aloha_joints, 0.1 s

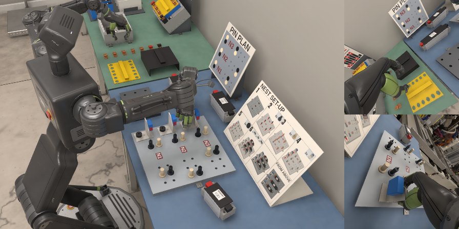R joints 91 13 -115 65 -75 105 -6, 477 -150 24, -10 8 -99, -60 -80 0, 18, tips 10 30 124, 25 61 125, 8 65 125, -10 42 57, -22 42 51. L joints 86 85 -70 111 92 -68 7, 445 374 219, 0 -1 -100, -94 35 0, 34, tips 15 -23 124, 24 -72 125, 6 -71 125, -10 -40 66, -21 -39 59. Torso joints 444. Base. Camera -231 -1076 1174, 41 60 -69, 82 -57 0
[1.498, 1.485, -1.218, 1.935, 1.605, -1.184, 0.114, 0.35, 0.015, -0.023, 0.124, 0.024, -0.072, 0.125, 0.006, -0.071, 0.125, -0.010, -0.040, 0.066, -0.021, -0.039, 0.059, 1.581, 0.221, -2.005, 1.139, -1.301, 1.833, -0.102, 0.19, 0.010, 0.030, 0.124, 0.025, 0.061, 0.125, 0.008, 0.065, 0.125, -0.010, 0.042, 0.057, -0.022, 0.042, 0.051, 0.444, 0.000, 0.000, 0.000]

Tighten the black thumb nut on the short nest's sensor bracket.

[1.498, 1.486, -1.218, 1.935, 1.606, -1.184, 0.113, 0.36, 0.015, -0.023, 0.124, 0.024, -0.071, 0.125, 0.006, -0.072, 0.125, -0.010, -0.040, 0.065, -0.021, -0.039, 0.059, 1.563, 0.228, -1.983, 1.092, -1.239, 1.842, 0.004, 0.03, 0.024, 0.062, 0.110, 0.021, 0.046, 0.120, 0.006, 0.048, 0.117, -0.010, 0.044, 0.056, -0.022, 0.042, 0.050, 0.444, 0.000, 0.000, 0.000]
